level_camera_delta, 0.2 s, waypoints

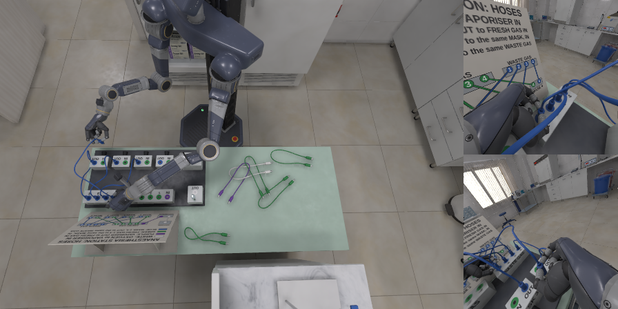R -573 1072 458, 30 55 -78, -93 0 -36, 3, tips 17 33 107, 18 58 109, 7 45 63, -10 43 56, -22 42 51. L -507 1144 217, -60 73 33, 48 0 87, 3, tips 18 -33 107, 18 -58 108, 7 -45 63, -10 -44 56, -22 -42 51. Base. Camera 1963, 4 93 36, 100 -4 0

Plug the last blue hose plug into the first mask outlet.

R500500500500500500498t502516492i504482488m500500500r500499500l500500500 L501502501500500500497t501485492i503515490m500500500r500501500l500500500 B500500500
